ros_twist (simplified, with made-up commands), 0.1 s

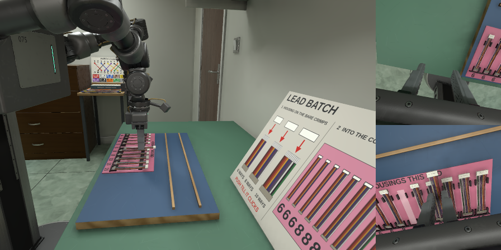R 474 -66 62, 0 0 -100, 16 -99 0, 13. L 369 257 121, 0 0 -100, 13 -99 0, 50. Camera 625 -761 339, 1 96 -28, 100 0 2

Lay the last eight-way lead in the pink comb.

right_twist: {linear: {x: -0.078, y: 0.180, z: -0.027}, angular: {x: 0.03, y: -0.07, z: -0.10}}
right_gripper: {position: 0.000}
left_twist: {linear: {x: 0.000, y: 0.000, z: 0.000}, angular: {x: 0.00, y: 0.00, z: 0.00}}
left_gripper: {position: 0.050}
